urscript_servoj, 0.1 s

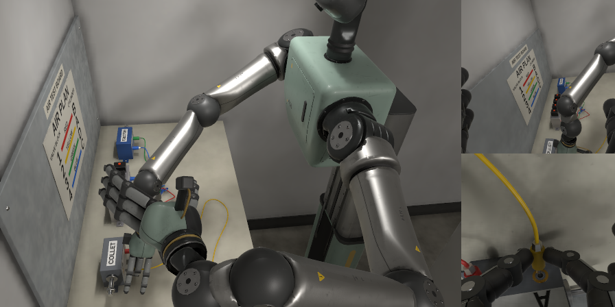R joints 66 -13 -95 41 -58 -24 49, 602 133 930, 27 9 -96, 1 100 9, 8, tips 0 -14 144, 23 77 145, 0 12 146, -23 79 145. L joints 27 79 2 93 -59 62 131, 511 360 1484, 28 -96 -10, -91 -23 -34, 126, tips 0 76 145, 23 -74 147, 0 -74 147, -23 -74 147. Torso joints 937. Base. Camera 472 839 1939, -15 -76 -63, -99 15 5
servoj([1.1559, -0.2248, -1.6494, 0.7205, -1.0112, -0.4274, 0.8536]) # right
rq_move(239) # right
set_thumb([0.000, -0.014, 0.144]) # right
set_index([0.023, 0.077, 0.145]) # right
set_middle([0.000, 0.012, 0.146]) # right
set_ring([-0.023, 0.079, 0.145]) # right
servoj([0.4792, 1.3796, 0.0413, 1.6311, -1.0358, 1.0831, 2.2796]) # left
rq_move(0) # left
set_thumb([0.000, 0.076, 0.145]) # left
set_index([0.023, -0.074, 0.147]) # left
set_middle([0.000, -0.074, 0.147]) # left
set_ring([-0.023, -0.074, 0.147]) # left
set_torso([0.937])
set_base([0.000, 0.000, 0.0000])

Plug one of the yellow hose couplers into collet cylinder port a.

servoj([1.1582, -0.2350, -1.6489, 0.6933, -1.0060, -0.4167, 0.8379]) # right
rq_move(255) # right
set_thumb([0.000, -0.001, 0.138]) # right
set_middle([0.000, -0.009, 0.136]) # right
set_base([0.000, 0.000, 0.0003])
